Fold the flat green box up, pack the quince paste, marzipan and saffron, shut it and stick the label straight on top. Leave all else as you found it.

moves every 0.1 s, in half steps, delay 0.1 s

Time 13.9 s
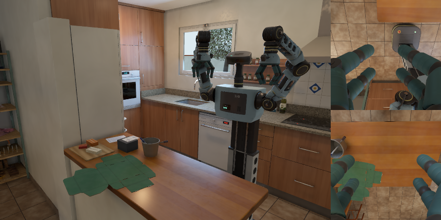C513 R556523583500600500570500429080t519452631i519548631m481548631r481452631e560506652 L624526518500600500430500572029t519523631i519477631m481477631r481523631e678508558

B502540498
B501535498
B501530498
B501525498
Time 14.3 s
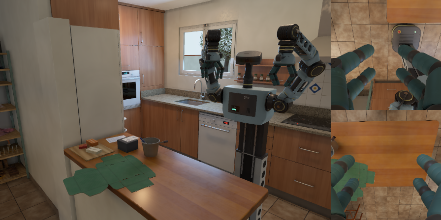C513 R567523571500600500570500428080t519452631i519548631m481548631r481452631e571506640 L634526506500600500431500572029t519523631i519477631m481477631r481523631e689508545

B500520499
B500515499
B500509500
hold
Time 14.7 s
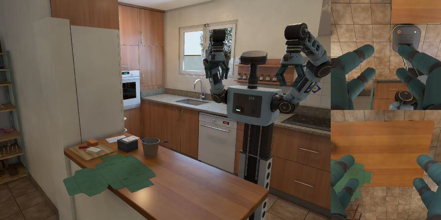C513 R572523566500600500569500428080t519452631i519548631m481548631r481452631e577506634 L639526500500600500431500572029t519523631i519477631m481477631r481523631e694508539

hold
hold
hold
hold
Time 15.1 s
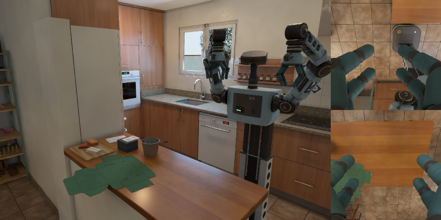C513 R572523567500600500569500428080t519452631i519548631m481548631r481452631e578506633 L639526501500600500431500572029t519523631i519477631m481477631r481523631e695508538

hold
hold
L506498501499502502500
L515496496499508506500
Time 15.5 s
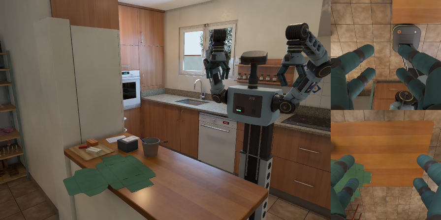C513 R572523566500600500569500428080t519452631i519548631m481548631r481452631e578506633 L639526500500600500431500572029t519523631i519477631m481477631r481523631e695508538

L531494486500514515500e536510499
L552496474499524526500e558520498
L572500463498534537500e580530498
L587508455496546547500e597548495
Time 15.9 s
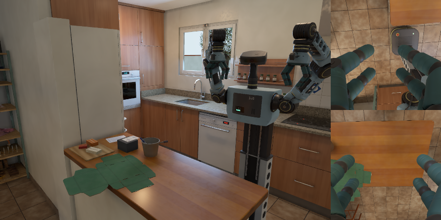C513 R572523566500600500569500428080t519452631i519548631m481548631r481452631e578506633 L644525497491600500437494578029t519523631i519477631m481477631r481523631e699510538

L595518447492558556500e608566491
L590534445484570563500e613588484
L574550446475582572500e609610478
L544564452463594580500e598632469
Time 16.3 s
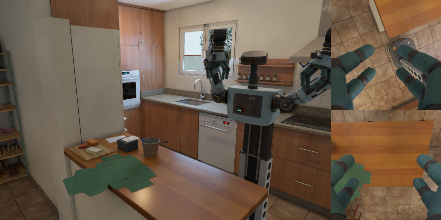C513 R572523566500600500569500428080t519452631i519548631m481548631r481452631e578506633 L658529489462592503468483593029t519523631i519477631m481477631r481523631e716519537

L505574460450602587500e576652456
L455574473439610593500e542664442
L405574486427614596500e503668427
L353580502416612591500e461658413
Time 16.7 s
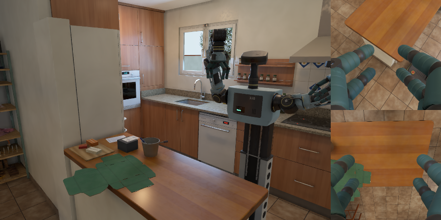C513 R572523566500600500569500428080t519452631i519548631m481548631r481452631e578506633 L656541482424563516531514594030t519523631i519477631m481477631r481523631e730547529

Re502500496 L312604511413604574500e421644408
L288642518418590543500e392618410
L286680524422578510500e373584418
L299706530424568482500e368552434
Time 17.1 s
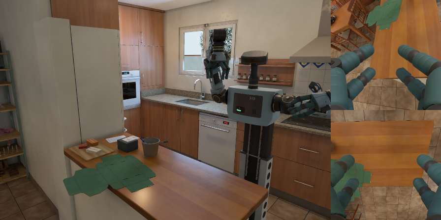C513 R572523566500600500569500428080t519452631i519548631m481548631r481452631e578506633 L631557482418548533557558558030t519523631i519477631m481477631r481523631e722565518

L325716535421564465500e368528447
L353708540417564459500e372506458
L380690539415566456500e377490469
L406666531413566455500e382478478
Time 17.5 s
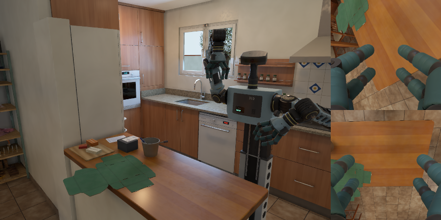C513 R572523566500600500569500428080t519452631i519548631m481548631r481452631e578506633 L601593488444576533581559500030t519523631i519477631m481477631r481523631e696571507

L429638520414566458500e391476487
L446610508417564459500e401470494
L461584497425558463500e415470498
L473562487434550467500e429468505
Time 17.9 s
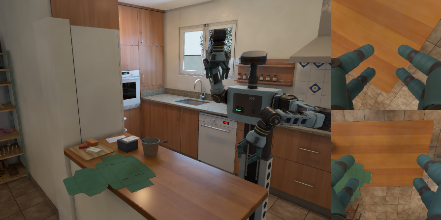C513 R572523566500600500569500428080t519452631i519548631m481548631r481452631e578506633 L591612490468594513583534455030t519523631i519477631m481477631r481523631e684568505

L483544483444542474500e443472504
L490528484455532479500e454476505
L494516489469522486500e471482504
L497508492482512492500
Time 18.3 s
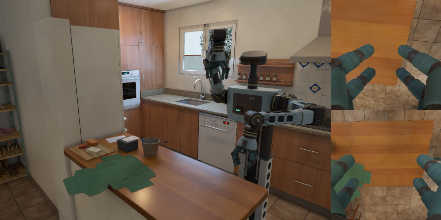C513 R572523566500600500569500428080t519452631i519548631m481548631r481452631e578506633 L588619487483598489571504430030t519523631i519477631m481477631r481523631e673563506

L499502497
hold
L501498503498500499500
hold
hold
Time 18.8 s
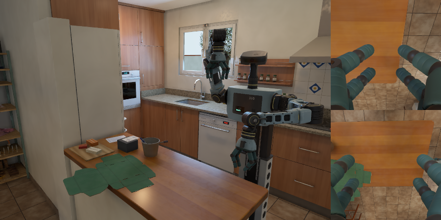C513 R572523566500600500569500428080t519452631i519548631m481548631r481452631e578506633 L588620486485598485570500428030t519523631i519477631m481477631r481523631e672562506

R497500505 L501498503
R482510500498502499500
R448534493498504499500e461518497
R399572484496508500500e425536500
R347616477491512500500e389560506
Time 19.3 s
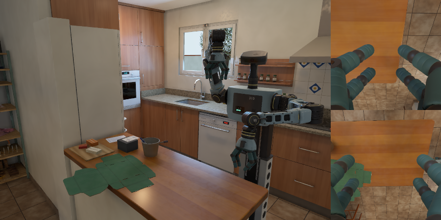C513 R570524566500600500569500427080t519452631i519548631m481548631r481452631e576506633 L588620486485598485570500428030t519523631i519477631m481477631r481523631e672562506

R302664476488516503500e361586519
R271710484483518508500e343616533
R258748502482518516500e341644552
R263770526478516523500e353666575
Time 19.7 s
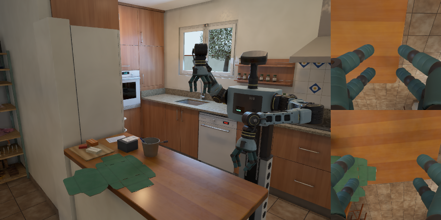C513 R543546561500600495563496423080t519452631i519548631m481548631r481452631e557517635 L588620486485598485570500428030t519523631i519477631m481477631r481523631e672562506

R280774552477514531500e375676592
R304760574477512536500e405676608
R336730591480510539500e437656612
R371690597485506537500e465628607
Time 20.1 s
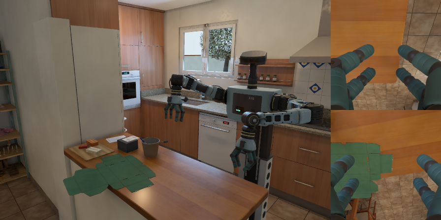C513 R504592566485597483557495418080t519452631i519548631m481548631r481452631e534549652 L588620486485598485570500428030t519523631i519477631m481477631r481523631e672562506

R406642588488502534500e484596592
R439596569493500525500e495566568
R467554542494500517500e498542541
hold
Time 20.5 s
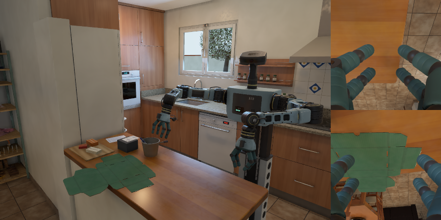C513 R489613578470593478556499417080t519452631i519548631m481548631r481452631e531560663 L588620487485598485570500428030t519523631i519477631m481477631r481523631e672562506

R497508507
hold
hold
hold
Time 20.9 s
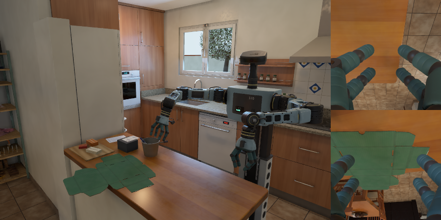C513 R487617581466591477556500417080t519452631i519548631m481548631r481452631e532563666 L588620486485598485570500428030t519523631i519477631m481477631r481523631e672562506

hold
hold
R504496500
hold
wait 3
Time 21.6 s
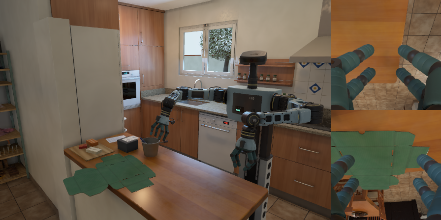C513 R487616580466591477556500417080t519452631i519548631m481548631r481452631e532562666 L588620486485598485570500428030t519523631i519477631m481477631r481523631e672562506

R480534495496500509500
R457568489490500517500
R437600484484500525500
R430610480480500528500
R427614481479500530500
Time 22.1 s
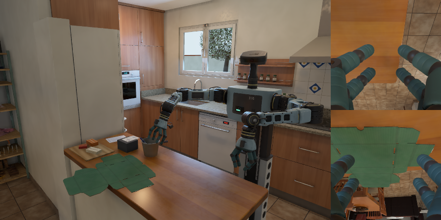C513 R482624579461588474556500417080t519452631i519548631m481548631r481452631e531566664 L588620486485598485570500428030t519523631i519477631m481477631r481523631e672562506

R428614480479500530500
R433612482482498529500e504560449
R441610479484498525500e510562441
R456602482488498521500e514560438
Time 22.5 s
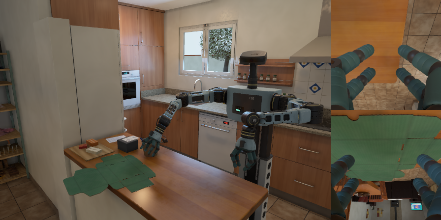C513 R469642575448578465556500417080t519452631i519548631m481548631r481452631e532575659 L588620486485598485570500428030t519523631i519477631m481477631r481523631e672562506

R469594481491500514500
R482580487
R492568494
R498544499
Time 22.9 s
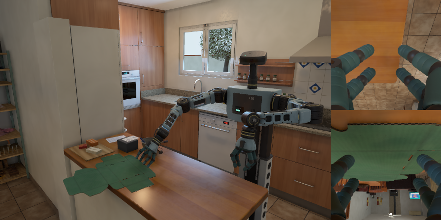C513 R463658571442571461556500417080t519452631i519548631m481548631r481452631e535585649 L588620486485598485570500428030t519523631i519477631m481477631r481523631e672562506

R504524500
R513510495500500500500
R526510488501498498500t500501500
R541510477504496497500
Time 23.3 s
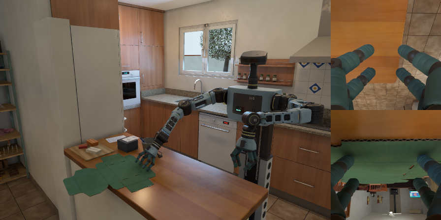C513 R463661571441571460556500417080t518450631i519547631m481548631r481452631e535586647 L588620486485598485570500428030t519523631i519477631m481477631r481523631e672562506

R558510470504494495500t501502500
R568508463505494494500t501503500i500504500
R575508462506494492500t502504500
R578508461506494492500i500505500
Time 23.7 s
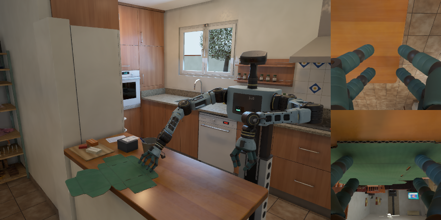C513 R469661567443572460557500418079t518450631i519545631m481548631r481452631e535586648 L588620487485598485570500428030t519523631i519477631m481477631r481523631e672562506

R578508461505494494500i500505500
R579508462503494493500t501504501i500505500e502498486
R579510464503494493500t501504501i500505500e502498481
R572510468503494493500i500506500
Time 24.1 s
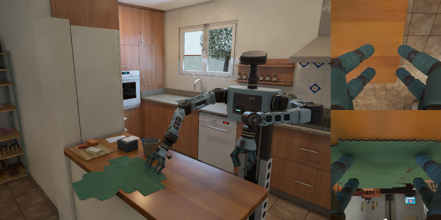C513 R482661561447575461560500420079t518451631i519546631m481548631r481452631e535585646 L588620486485598485570500428030t519523631i519477631m481477631r481523631e672562506

R561510473503494493500t501504501
R542510482i500506500
R527510490
Ri500506500
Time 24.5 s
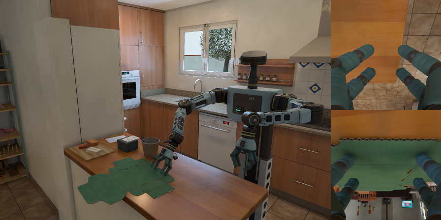C513 R490661557450577461562501421079t518452631i519547631m481548631r481452631e535585645 L588620486485598485570500428030t519523631i519477631m481477631r481523631e672562506

hold
R507510499
Ri500507499
R510510498t502504501
R524510491501498498500
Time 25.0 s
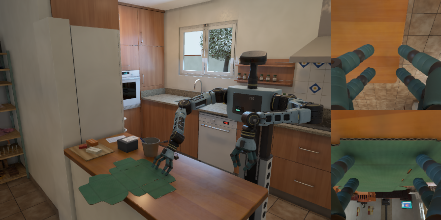C513 R490661557450578461562500421079t518452631i519547632m481548631r481452631e535585645 L588620487485598485570500428030t519523631i519477631m481477631r481523631e672562506

R543510483502496496500
R565510473503494493500t502504500
R581510467504494491500i500508498
R594510464505492489500
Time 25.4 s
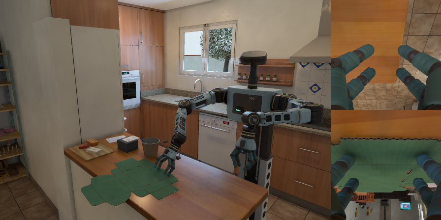C513 R496661554452579462563501423079t519452631i519548631m481548631r481452631e536585643 L588620486485598485570500428030t519523631i519477631m481477631r481523631e672562506

R601510463505492489500
R605508465505492489500i500507499
R606508466505492489500e512504466
R607508468505492489500t501502500e512504464
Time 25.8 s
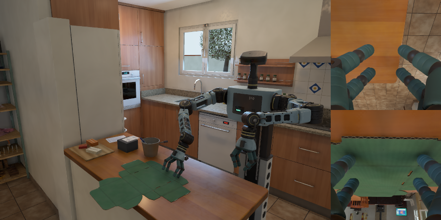C513 R509662549456582463566502425079t519453631i519548631m481548631r481452631e537585640 L588620486485598485570500428030t519523631i519477631m481477631r481523631e672562506

R609508469505494489500e515504463
R608508471505496489500
R608508473505496489500t501501501
R608508476505496489500
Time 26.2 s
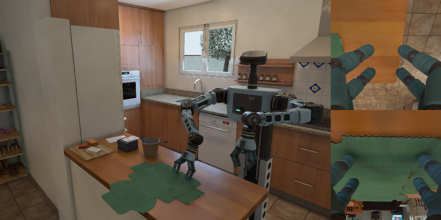C513 R525662545461585465568502427079t519453631i519549631m481548631r481452631e539585634 L588620486485598485570500428030t519523631i519477631m481477631r481523631e672562506

R608508476505496489500t500500501
R609508478505498489500
R610508481504498491500
R612508486504498491500
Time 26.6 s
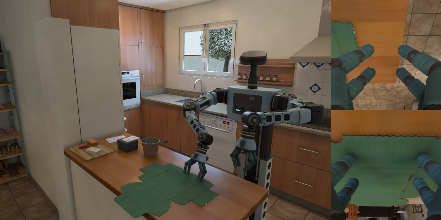C513 R541662541465588467570501428079t518453631i519548631m481548631r481452631e542587628 L588620486485598485570500428030t519523631i519477631m481477631r481523631e672562506

R612508491505498489500t501500500e529512463
R612508497505498489500e529510461
R612508501507500490500
R611508508507500490500
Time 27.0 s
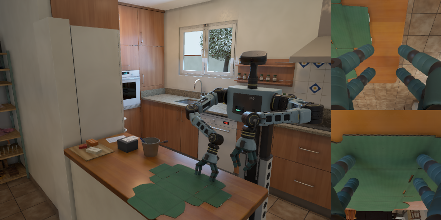C513 R559662539469591471570501429079t518453631i519548631m481548631r481452631e547588621 L588620486485598485570500428030t519523631i519477631m481477631r481523631e672562506

R610508514507500490500t502499500
R610508520507500490500
R608508524505498489500
R604508529504500491500
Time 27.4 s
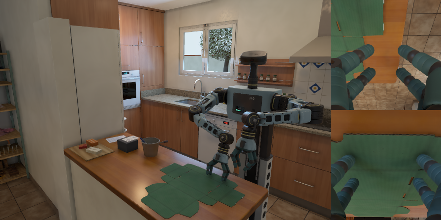C513 R574662540472593474570501429079t519452631i519548631m481548631r481452631e551590617 L588620486485598485570500428030t519523631i519477631m481477631r481523631e672562506

R598508532504500491500
R584508533504500491500
R565508530503500493500e515512492
R543508522e509506495
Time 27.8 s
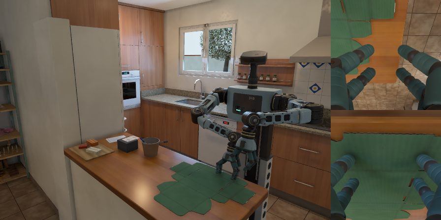C513 R590663545476595478571501429079t519452631i519548631m481548631r481452631e556593614 L588620486485598485570500428030t519523631i519477631m481477631r481523631e672562506

hold
hold
R506508507499500497500t501499500
hold
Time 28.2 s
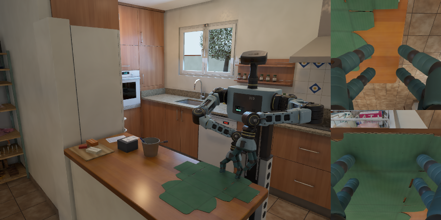C513 R593663546477595479571501429079t519452631i519548631m481548631r481452631e556593613 L588620486485598485570500428030t519523631i519477631m481477631r481523631e672562506

hold
hold
R502482505t500510500i500503500m500490500r500510500
R500458504t500513500i500501500m500487500r500513500
R491442505
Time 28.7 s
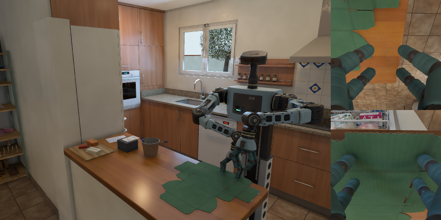C513 R594662547478595479571501430077t519456631i519550631m481545631r481455631e556593613 L588620486485598485570500428030t519523631i519477631m481477631r481523631e672562506

R478444510t500512500i500499500m500488500r500512500
R456458515501500498500t500512500m500488500r500512500
R433474520t500511500m500488500r500512500
R406484527504502497500t500505499i500488501m500491499r500509499
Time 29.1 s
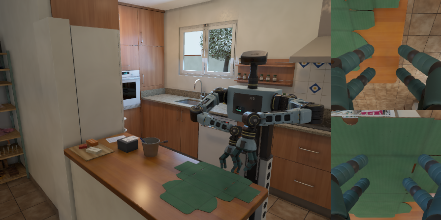C513 R589654548479595479571500430060t519473631i519549631m481529631r481471631e551589617 L588620486485598486570500428030t519523631i519477631m481477631r481523631e672562506

R385490534t500516495i500466496m500474492r500526492
R370492538504502497500t500502500i500490500m500497500r500503500e442474577
R362492540504500497500i500489499
R362492540504500495500i500496500
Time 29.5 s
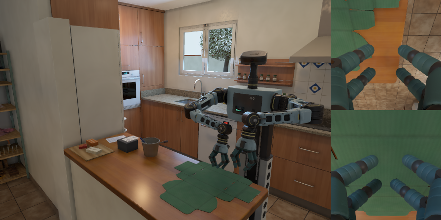C513 R573652552480596480571500429032t519482629i519530631m481515629r481485629e544586625 L588620486485598486570500428030t519523631i519477631m481477631r481523631e672562506

R361492539i500495500
R360494540504502497500i500495501
R360494540504502497500i500496500 L501506503
R362494541504502497500 L500538500
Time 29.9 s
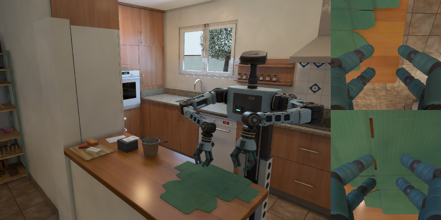C513 R548651558482597482570500429032t519477631i519525631m481522631r481478631e536582640 L588620486485598485570500428030t519523631i519477631m481477631r481523631e672562506

R362492540504502497500 L499576497
R366494537504500497500 L500608496
R373498531504500497500i500499500e493486525 L500622496
R388508523 L500628496
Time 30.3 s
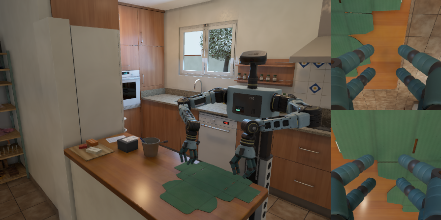C513 R529651563484597484570500429030t519477631i519524631m481522631r481478631e534581646 L588631486485598486570500428030t519523631i519477631m481477631r481523631e671566506

R406518513503502499500 L500626496
R424534498 L500620496
R441544486 L500606496e474544512
R463538485 L502576496e478530510
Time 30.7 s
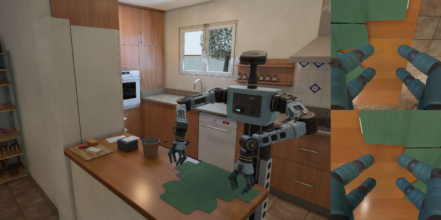C513 R513655564486598486570500428030t519477631i519523631m481522631r481478631e534581645 L587652484485598486570500428030t519523631i519477631m481477631r481523631e667576507

hold
R495508497
hold
hold
